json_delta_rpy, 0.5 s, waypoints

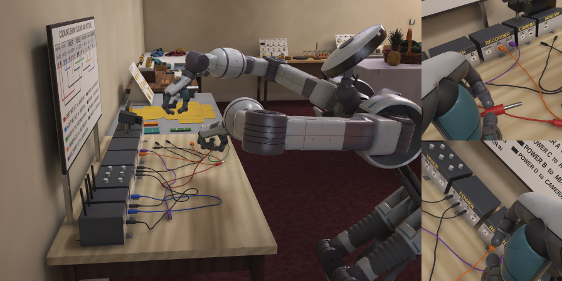R 780 -385 228, 0 -1 -100, 93 37 0, 4, tips 24 41 133, 26 76 135, 9 54 93. L 640 -200 117, -1 -37 -93, -96 25 -9, 0, tips 24 -41 133, 28 -68 135, 9 -55 79. Base. Camera 791 1507 702, -8 -95 -30, -100 9 0

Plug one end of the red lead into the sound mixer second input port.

{"right": {"position": {"x": -0.2, "y": 0.0, "z": 0.1}, "grip": 0.04, "thumb": {"thumb_x": 0.0, "thumb_y": -0.3, "thumb_z": 0.1}, "index": {"index_x": 0.0, "index_y": 0.3, "index_z": -0.1}, "middle": {"middle_x": -0.3, "middle_y": -0.7, "middle_z": -0.6}}, "left": {"position": {"x": 44.5, "y": 43.9, "z": -0.1}, "rotation": {"roll": -1.1, "pitch": -3.2, "yaw": 21.6}, "thumb": {"thumb_x": 3.2, "thumb_y": -19.8, "thumb_z": -10.0}, "index": {"index_x": 3.4, "index_y": 16.2, "index_z": -10.1}, "middle": {"middle_x": 0.0, "middle_y": 0.5, "middle_z": 0.2}}, "base": {"forward": 0.0, "left": -0.1, "turn_left": 0.0}}
